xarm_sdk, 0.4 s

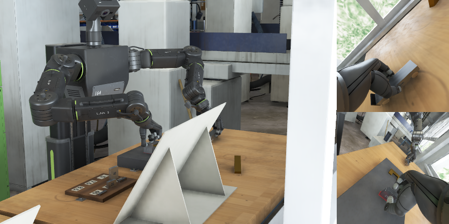R 454 -161 66, -1 5 -100, -10 99 6, 11, tips 14 22 91, 14 56 91, 6 36 62, -8 33 55, -18 33 49. L 475 260 26, 0 0 -100, -98 -20 0, 19, tips 13 -22 104, 15 -54 106, 3 -54 105, -11 -53 102, -24 -52 92. Base. Camera 1479 -1513 525, -56 81 -19, 82 57 -1
right.set_servo_cartesian([453.9, -160.5, 66.0, 176.8, -0.2, -174.4])
right.set_gripper_position(116)
right.move_thumb(14.5, 22.5, 90.8)
right.move_index(14.4, 56.1, 91.5)
right.move_middle(5.6, 36.1, 62.1)
right.move_ring(-8.4, 33.5, 55.2)
right.move_little(-18.0, 33.2, 48.7)
left.set_servo_cartesian([475.0, 260.1, 25.8, 179.8, -0.1, -78.6])
left.set_gripper_position(202)
left.move_thumb(12.9, -22.0, 104.5)
left.move_index(15.3, -53.7, 105.6)
left.move_middle(3.0, -53.8, 104.8)
left.move_ring(-10.6, -53.0, 101.9)
left.move_little(-23.5, -51.6, 91.9)
base.move(0.0, 0.0, 0.0)

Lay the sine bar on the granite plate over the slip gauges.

right.set_servo_cartesian([453.5, -179.8, 121.8, 176.8, -0.2, -174.4])
right.set_gripper_position(122)
right.move_thumb(14.6, 22.5, 90.9)
right.move_middle(5.6, 36.1, 62.2)
right.move_ring(-8.4, 33.4, 54.5)
right.move_little(-17.8, 33.2, 48.9)
left.set_servo_cartesian([472.5, 218.6, 74.9, 179.6, -2.5, -78.9])
left.set_gripper_position(46)
left.move_thumb(14.6, -51.2, 92.5)
left.move_index(16.3, -34.9, 98.6)
left.move_middle(3.4, -46.6, 101.9)
left.move_ring(-10.7, -50.5, 101.6)
left.move_little(-24.1, -50.7, 91.6)
